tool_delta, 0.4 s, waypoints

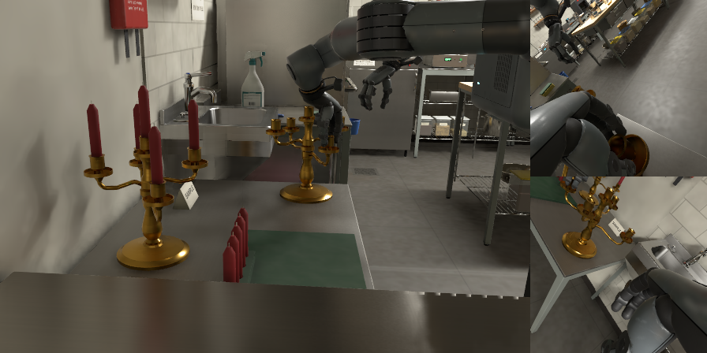R 381 255 1657, 0 100 1, -94 1 -34, 38, tips 17 19 123, 26 74 125, 6 74 124, -13 40 66. L 167 279 1232, 2 100 -1, -55 0 -83, 32, tips 17 -23 124, 26 -71 125, 6 -71 125, -13 -42 58. Base. Camera 1280, 0 30 95, 100 -1 0

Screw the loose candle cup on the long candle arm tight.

R500500500500500500501t499499500i500500500m500500500r500501500 L500499500502499442502t500502500i500500500m500500500r500501507 B500500500
